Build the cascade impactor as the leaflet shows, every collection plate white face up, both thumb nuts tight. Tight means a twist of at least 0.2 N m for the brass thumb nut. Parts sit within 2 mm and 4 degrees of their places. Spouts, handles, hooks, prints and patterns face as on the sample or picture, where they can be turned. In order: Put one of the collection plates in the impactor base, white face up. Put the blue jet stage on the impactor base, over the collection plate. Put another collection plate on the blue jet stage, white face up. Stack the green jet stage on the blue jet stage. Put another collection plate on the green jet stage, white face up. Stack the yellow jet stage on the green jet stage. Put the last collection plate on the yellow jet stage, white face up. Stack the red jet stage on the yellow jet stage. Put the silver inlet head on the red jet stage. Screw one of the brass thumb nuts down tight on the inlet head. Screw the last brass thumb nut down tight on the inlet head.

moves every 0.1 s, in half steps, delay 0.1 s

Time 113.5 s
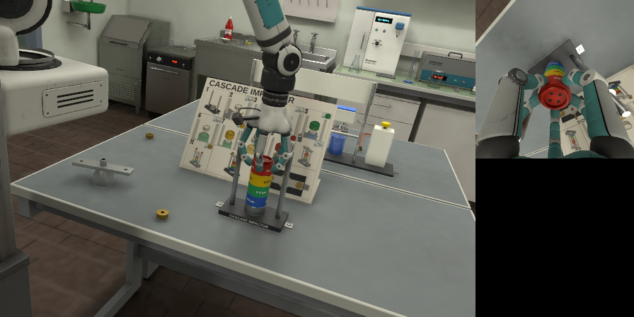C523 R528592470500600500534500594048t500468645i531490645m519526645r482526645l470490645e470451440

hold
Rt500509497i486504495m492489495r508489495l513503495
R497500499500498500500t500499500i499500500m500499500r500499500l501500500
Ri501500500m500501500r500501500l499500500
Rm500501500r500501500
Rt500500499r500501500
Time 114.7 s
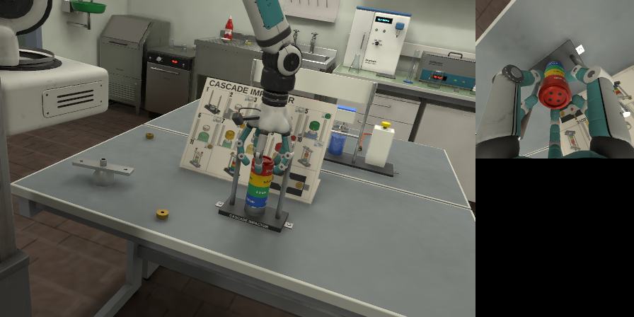C523 R528590470500600500533500594064t500460646i538487646m524532646r477533646l462488646e469449440

R490460480m500500501
R485466461
R476478439i500500501
R471490421
R467496416
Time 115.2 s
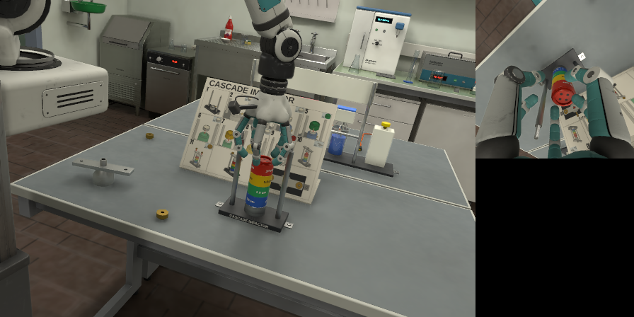C523 R523583457500600500533500594063t500460647i538487647m524532647r477532647l462488647e464442432

R461500429500502500500
R452504454500504500500
R436510484500506500500r500501500
R415516514500508500500
R399520533498510501500
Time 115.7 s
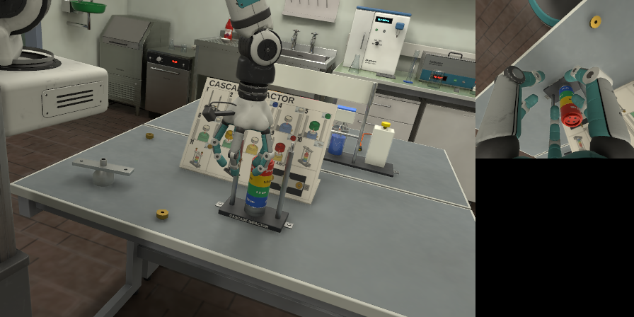C523 R508586448500600501537499593063t500460647i538487647m524532647r477532647l462488647e457437428

R391522545498514501500
R389522550500516500500
R388524553501516502500
R390524554501516502500
R391524556503516501500
